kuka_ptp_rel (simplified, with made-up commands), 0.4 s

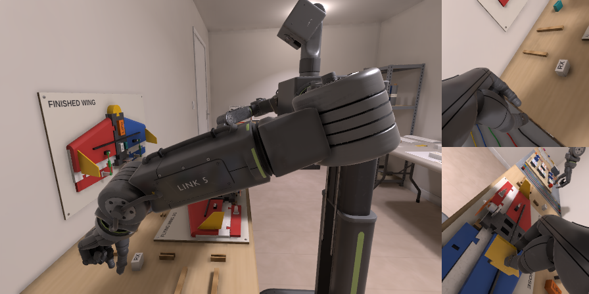R joints 63 76 -80 131 93 -49 -40, 359 -184 135, 8 -1 -100, 8 100 0, 0, tips 13 33 105, 14 45 106, 6 37 56, -8 34 50, -18 34 46. L joints 96 77 -117 87 110 -35 -27, 522 441 120, 0 0 -100, -91 42 0, 6, tips 13 -26 105, 13 -52 105, 6 -37 62, -8 -34 55, -18 -32 50. Torso joints 790. Base. Camera 286 770 426, 8 -97 -23, -100 -8 -3

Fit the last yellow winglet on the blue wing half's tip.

R: PTP_REL {A1 -4.09, A2 6.89, A3 0.06, A4 -7.63, A5 10.90, A6 1.05, A7 -19.29}
R: GRIP(0.3)
R: SET_thumb({thumb_x 1.1, thumb_y 0.3, thumb_z -0.3})
R: SET_ring({ring_x 0.0, ring_y 0.9, ring_z -1.0})
R: SET_little({little_x -0.3, little_y 0.0, little_z -1.0})
L: GRIP(5.9)
